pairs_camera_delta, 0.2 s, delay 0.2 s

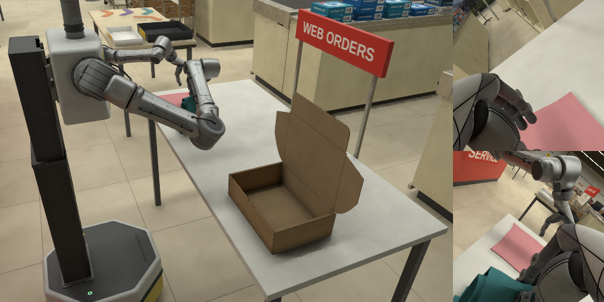R -152 -251 1756, -11 74 66, -43 -64 64, 4, tips 15 33 135, 25 52 135, 7 55 137, -11 52 132. L -220 -360 2036, -3 85 52, -90 21 -39, 34, tips 14 -25 134, 25 -76 136, 7 -76 135, -11 -76 132. Base. Camera 1696, 3 -85 -52

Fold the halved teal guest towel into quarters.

R: position x=+33 y=+90 z=-29 rotation rx=+5.6 ry=-1.5 rz=+2.7 grip=-4 thumb thumb_x=+3 thumb_y=+27 thumb_z=-10 index index_x=-4 index_y=-13 index_z=-5 middle middle_x=-1 middle_y=-10 middle_z=-5 ring ring_x=+0 ring_y=-1 ring_z=+0 | L: position x=+0 y=+0 z=+0 rotation rx=+0.1 ry=+0.0 rz=+0.0 grip=-1 thumb thumb_x=+0 thumb_y=+0 thumb_z=+0 middle middle_x=+0 middle_y=+0 middle_z=+0 ring ring_x=+0 ring_y=+0 ring_z=+0 | base forward=+0 left=+0 turn_left=+0.0
